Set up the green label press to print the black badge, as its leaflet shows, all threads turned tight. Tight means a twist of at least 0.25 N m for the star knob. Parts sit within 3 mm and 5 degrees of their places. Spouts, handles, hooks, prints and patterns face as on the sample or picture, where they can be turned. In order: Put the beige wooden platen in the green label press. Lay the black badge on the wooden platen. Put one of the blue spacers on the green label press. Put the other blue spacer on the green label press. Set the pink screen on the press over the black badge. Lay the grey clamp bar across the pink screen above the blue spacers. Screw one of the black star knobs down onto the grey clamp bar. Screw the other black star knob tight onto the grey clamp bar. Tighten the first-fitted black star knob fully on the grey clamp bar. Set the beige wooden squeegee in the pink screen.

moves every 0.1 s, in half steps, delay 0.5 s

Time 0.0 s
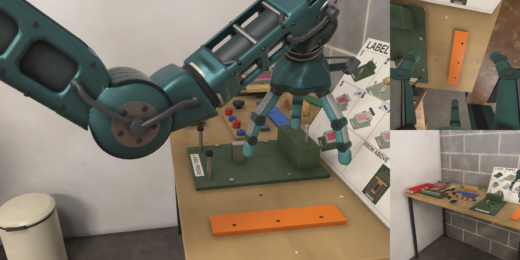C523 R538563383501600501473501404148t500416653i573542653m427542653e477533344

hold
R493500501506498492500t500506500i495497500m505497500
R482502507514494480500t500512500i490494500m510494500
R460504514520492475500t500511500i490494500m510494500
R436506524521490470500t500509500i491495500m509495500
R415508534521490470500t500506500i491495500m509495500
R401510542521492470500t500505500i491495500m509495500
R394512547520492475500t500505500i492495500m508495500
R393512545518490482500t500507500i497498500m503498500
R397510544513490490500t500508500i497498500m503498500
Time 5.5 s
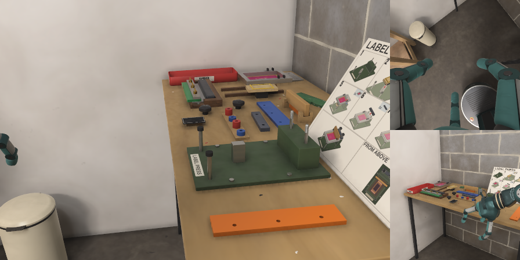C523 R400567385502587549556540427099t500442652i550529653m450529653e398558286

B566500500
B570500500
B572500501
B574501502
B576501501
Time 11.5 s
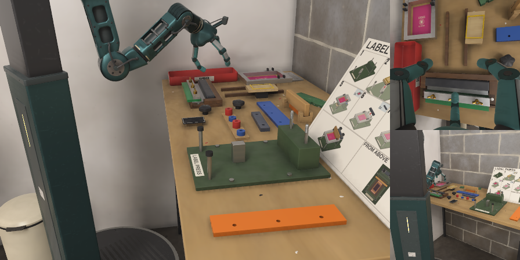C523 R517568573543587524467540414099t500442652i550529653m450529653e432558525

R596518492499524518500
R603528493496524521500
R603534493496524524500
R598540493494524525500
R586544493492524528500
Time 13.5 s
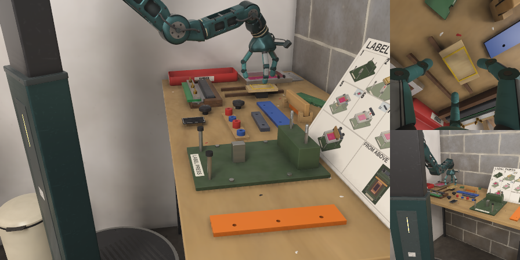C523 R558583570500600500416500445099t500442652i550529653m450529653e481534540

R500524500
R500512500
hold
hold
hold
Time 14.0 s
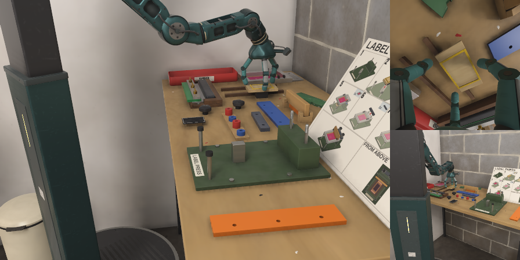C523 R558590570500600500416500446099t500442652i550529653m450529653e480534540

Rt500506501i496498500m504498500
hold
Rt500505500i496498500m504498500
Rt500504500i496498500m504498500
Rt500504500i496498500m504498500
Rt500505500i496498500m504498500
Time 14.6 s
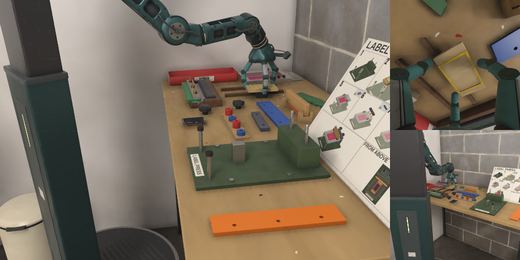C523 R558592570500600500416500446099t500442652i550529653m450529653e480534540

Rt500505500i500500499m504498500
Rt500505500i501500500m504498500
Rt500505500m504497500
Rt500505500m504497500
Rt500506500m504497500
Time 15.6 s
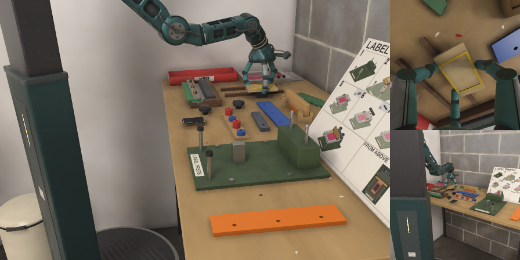C523 R558592570500600500416500446076t500458653i545526653m461522653e480534540

Rm505497500
Rt500504499i496498500m504498499
Rt500511497i487492499m511493496
Rt500517495i478488497m518490492
Rt500516495i476486495m519489491
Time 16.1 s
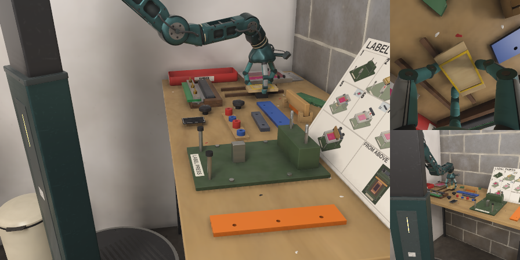C523 R558592570500600500416500446071t500460653i546527653m467519653e480534540

Rm516491493
Rt500508497
hold
hold
R500488500501500499500
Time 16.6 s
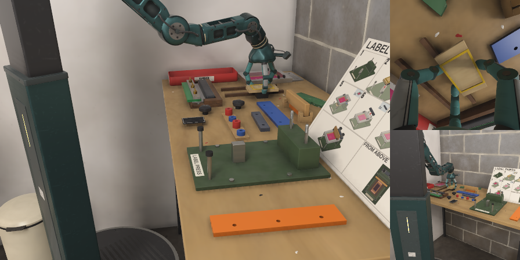C523 R558592570500600500416500446060t500469650i547527652m474515651e480534540

R499476499503500494500
R497456494506500483500
R493438484508500469500
R486430469510498465500
R479434453508498463500
R476444436507500462500
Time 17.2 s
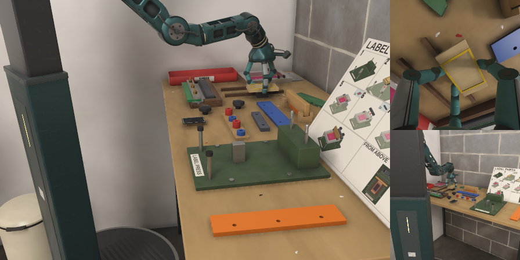C523 R558590570502600501416502446057t500472650i548528652m477513650e479535539

R473454422506500463500
R470466411500500469500
R467476402496500473500
R466486398492502480500
R466492398489502489500
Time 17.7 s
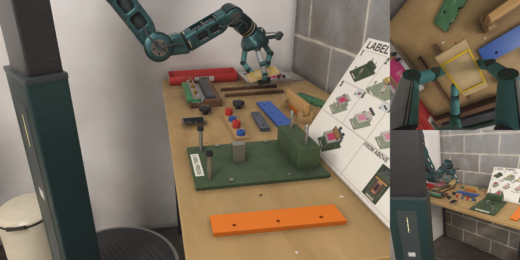C523 R555576563528596508420528446057t500472650i548528652m477513650e467545533

R467496397487502496500
R467500397486504500500
R467500397487504501500
R467500397486502503500
R467500397486502503500
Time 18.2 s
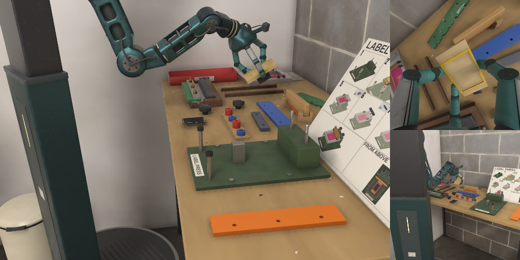C523 R547568535551586506430546446057t500472650i548528652m477513650e446555522

R467500397484504504500
R467500397484504504500
R467498397484504504500
R467498397486504506500
R469500398489504508500
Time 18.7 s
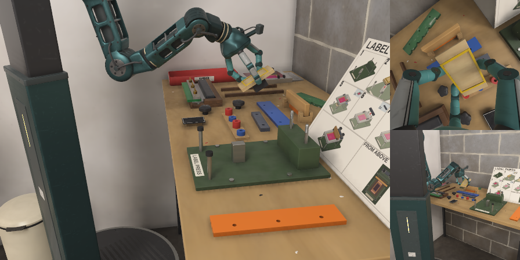C523 R540568508551586495428539442057t500472650i548528652m477513650e441556517

R469500398490502513500
R470500397492502517500
R469502395496502524500
R469504395503502531500
R472508398508502534500
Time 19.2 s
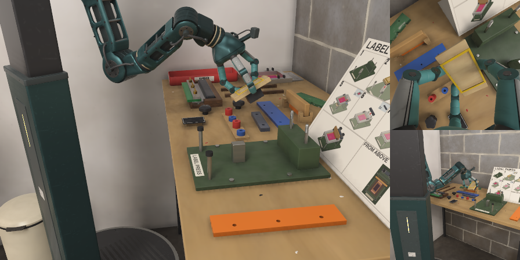C523 R532568483548586483426530440057t500472650i548528652m477513650e441556512

R476512405514502534500
R480520424517500534500
R486524443520500531500
R492522469517500525500
R496518487513500518500
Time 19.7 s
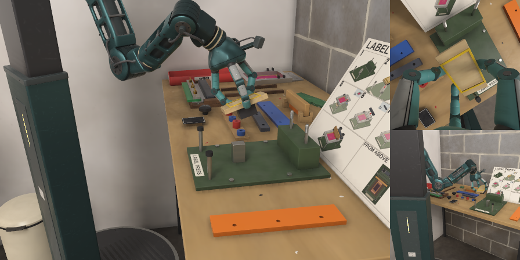C523 R524569456530594481421513441057t500472650i548528652m477513650e449551498

R499510499507500510500
hold
hold
R500500500
R500504500497500500500
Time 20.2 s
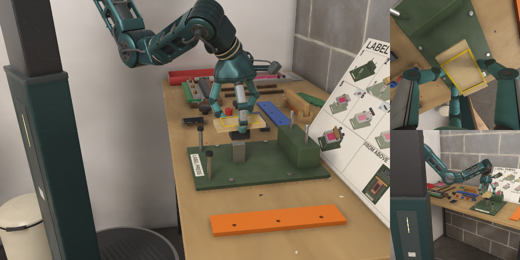C523 R520575441503600496419500441057t500472650i548528652m477513650e461538481

R501508501
R501512501
R501512501
R499510501
R499510501
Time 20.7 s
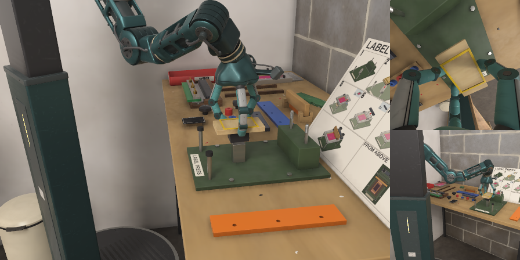C523 R520576441501600498419499441057t500472650i548528652m477513650e462536479

R500510500
R500510500
R500510500
R499510501
R500510500
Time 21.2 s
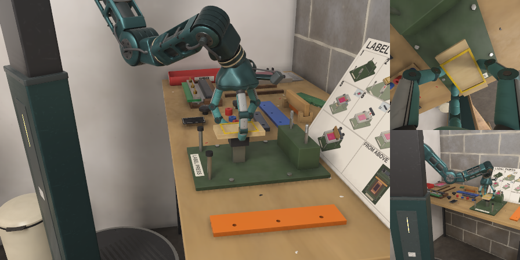C523 R520579441501600497419498441056t500472650i548528652m477513650e462537480

R500510500
R500512500
R500510500
R499510501
R499510501
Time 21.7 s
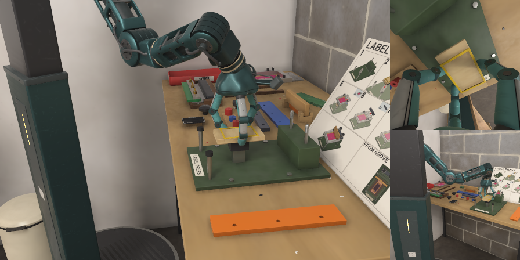C523 R520582441501600497419498441056t500472650i548528652m477513650e462537480

hold
R500502500
hold
hold
Rt500504499i476486496m509495496
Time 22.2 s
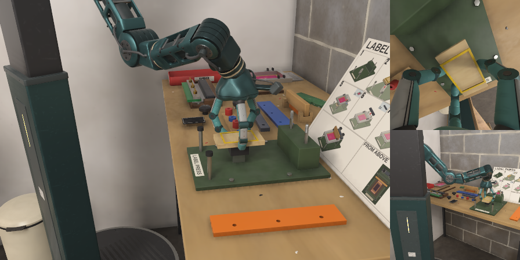C523 R520585441501600497419499441056t500472650i548528652m477513650e461538481

R500500500t500495501i483490498m499501500
R500498500t500484503i491495500m486508503
R500496500t500481503i494496501m482510503
R500490503t500483502i493496500m482510502
R500482506499500499500t500493500i493496500m490506500
R499468510496504493500i492495500m497502500
R493460518493508487500t500501500i491495499
R483464542489512480500t500501500i491495499m501499500
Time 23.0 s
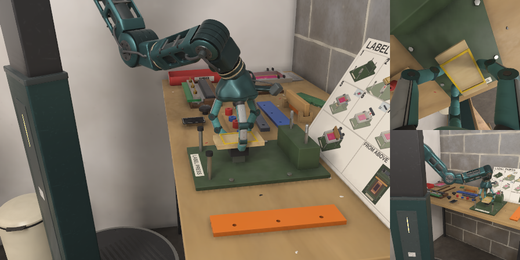C523 R520585441501600496419498442068t500462652i547527652m470517651e461538481

R475472565484514473500i499500500
R466484588484516470500i503502500
R462492598487516470500
R460500605493516470500
R460502605497516472500
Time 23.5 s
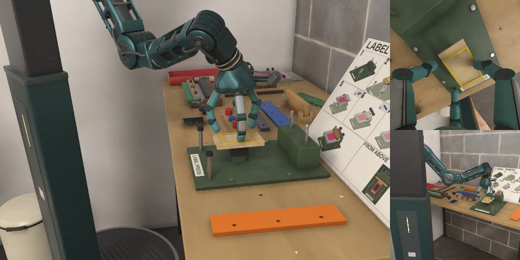C523 R520580442505600494417501444080t500451652i541524653m457525653e459540483

R460506602506516480500
R463508599513514493500
R466512599521514507500
R469516596524514518500
R470524589524516524500
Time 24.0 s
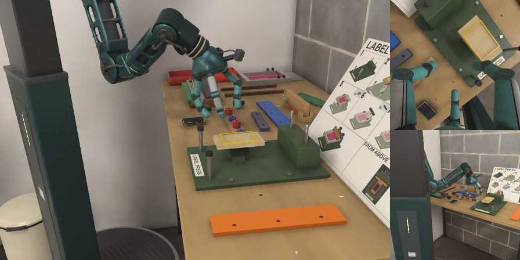C523 R512575463528594480412517455079t500452653i541524652m458524652e438556507

R473530581521516527500
R480538562518518530500
R487538541514516528500
R494532520510512524500
R499524507507508516500
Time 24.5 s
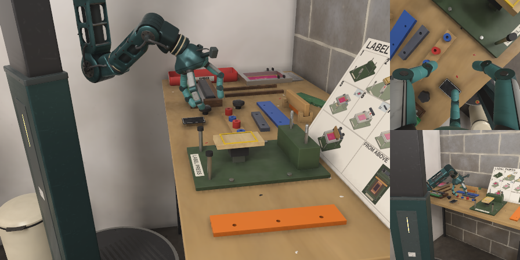C523 R502578489528595487408523470080t500452653i541524652m458524652e421558523

hold
R500504500
hold
hold
R500508500t500501500i499499500m501499500
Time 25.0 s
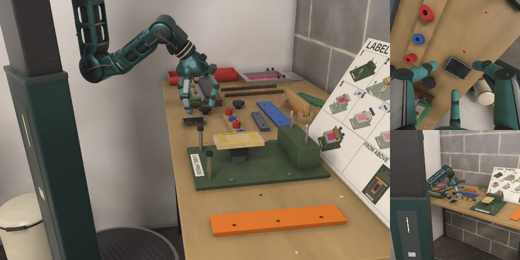C523 R496587503503600499401503485080t500452653i541524652m458524652e421558523

R500520497499502501500t500505499i494497499m506497499
R499532499t500502500i498499500m502499500
R499540499t500503500i497498500m503498500
R500534500t500500501i501501501m499500501
R500522500
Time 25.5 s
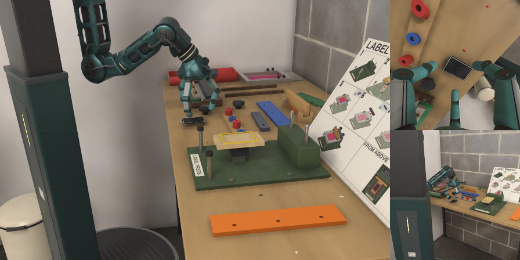C523 R496588504501600500401501487080t500452653i541524652m458524652e422558522

R500510500t500499500
hold
hold
hold
Rt500505500i495497500m505497500
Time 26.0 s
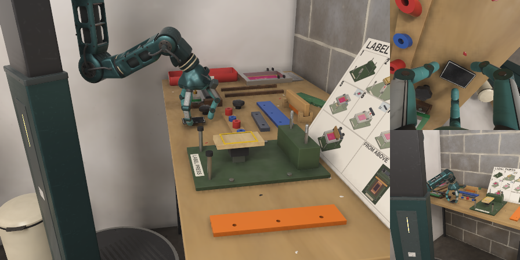C523 R496596503500600499401500488073t500455653i539522652m461522653e419558523

hold
Rt500505500m505497500
Rt500505500i495497500m505497500
Rt500505500i495497500m505497500
Rt500505500i495497500m505497500
Rt500505500i495497500m505497500
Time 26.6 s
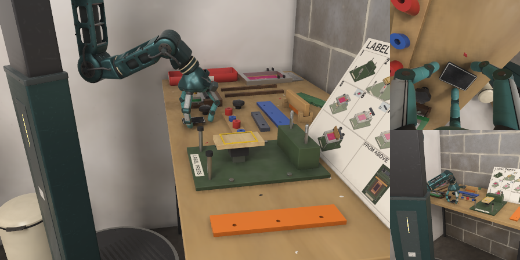C523 R496597503500600499401500488069t500457653i537521653m463522653e419558523

Rt500505500i499500500m501499500
Rt500502499i496498498m505497498
Rt500505498i491495497m509495497
hold
hold
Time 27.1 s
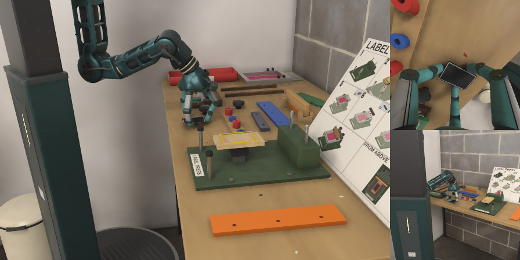C523 R496597503500600499401500488055t500465653i531518653m469518653e419558523

R500490500500500497500
R500476500499500493500
R501456493496500482500
R503442483490500470500
R508436463487500465500
R517438446484500465500
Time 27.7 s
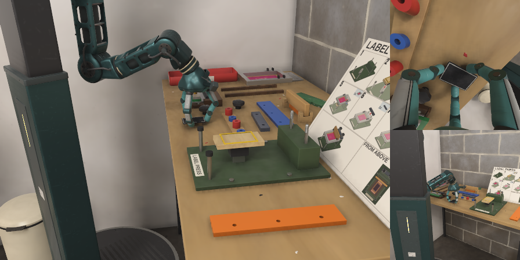C523 R496597503500600499401500488052t500466652i530517652m470517653e419558523

R527448425482502470500
R533458411480502475500
R537470401482502482500
R538478397483502489500
R540484395487502496500
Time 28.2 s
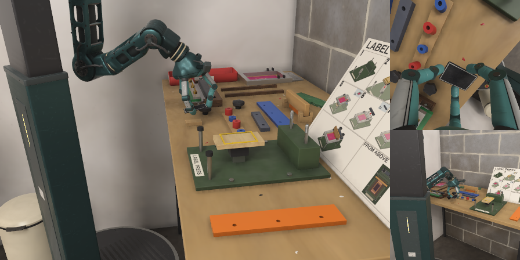C523 R498584498522597493403521487052t500466652i530517652m470517653e414557526

R540488395492502503500
R542492395500502514500i492496498m509496497
R542494395507502524500
R542498395516500530500
R540504401520500531500i492497498m509497498
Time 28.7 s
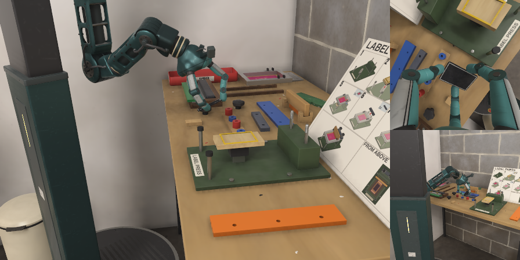C523 R509574471539589477408536484052t500466652i530517652m470517653e425558520

R533512417523502531500i492497498m509497498
R524518439521502530500i492497498m509497498
R514520466518500524500i491496498m509497498
R506518486514500517500i491496498m509497498
R501512499507500510500i491496497m509497497
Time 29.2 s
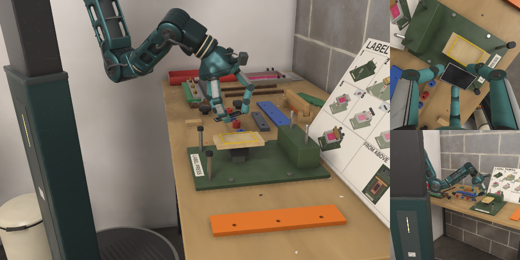C523 R519574447522596483403520486052t500466652i530517652m470517652e445553500

R499504501i491497497m509497497
Ri492497498m509497498
Ri492497498m509497498
R501502501i492497498m509497498
R501504501i491497498m509497498
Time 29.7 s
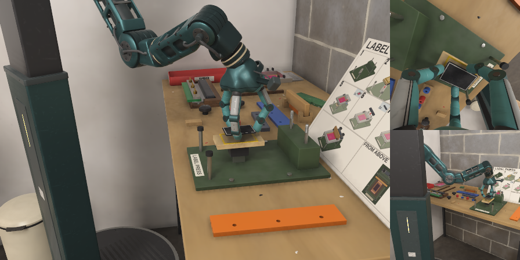C523 R523578436500600499401500488052t500466652i530517653m470517653e462538481

R501508501i491497498m509497498
R501510501499500499500i491497498m509497498
R501510501i491497498m510497498
R500506500i491497498m510497497
Ri491497498m509497498
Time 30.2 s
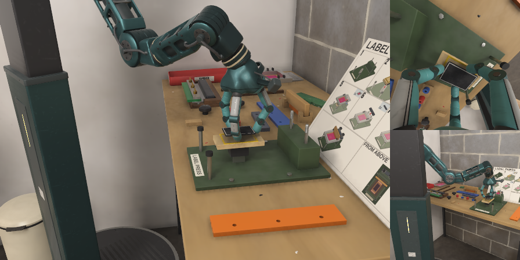C523 R523579436500600499401500488052t500466652i530517652m470517653e461538481

Ri491497498m509497498
Ri491497498m509497498
Rt500503499i493498498m507498498
Rt500501500i498499500m502499500
R500502500t500499500i501500500m499500500
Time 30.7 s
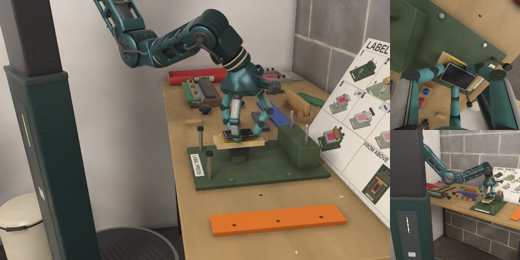C523 R523580436500600498401500488052t500466652i530517652m470517652e461538482

R501500501t500499500i501501500m499501500
R501498501t500498500i501501500m498501500
R500488500499500496500t500497500i502501500m498501500
R499478504496500493500t500495500i504502500m496503500
R500472520489498486500
R503470542482496479500t500497500
R504480572480494472500
R508494593482494470500t500499500
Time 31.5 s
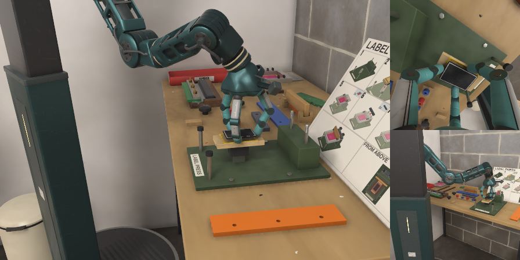C523 R523580436500600498401500488056t500465652i532518653m468518652e461539482

R511508607489494477500
R514518607499494490500
R516530600510494507500
R516540586518494521500
R514548562520494531500
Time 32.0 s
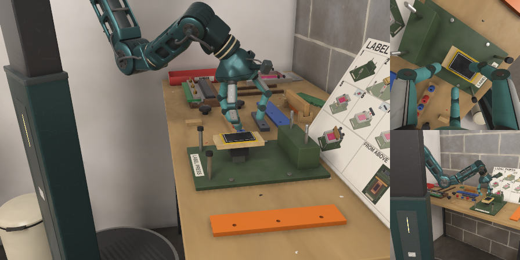C523 R524574444516598488402514485065t500459652i536521653m464521652e454546491

R510548538518496533500
R504540518514498525500
R500526506508498514500
R500512500504498507500
hold
